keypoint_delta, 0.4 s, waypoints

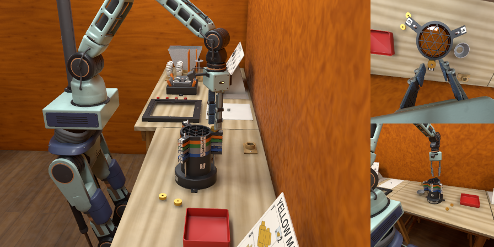R 98 486 1164, 0 100 0, -31 0 95, 44. Base. Camera 718, 0 39 92, 100 1 0

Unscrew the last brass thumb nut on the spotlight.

R500512501501499497500500497 B500500500
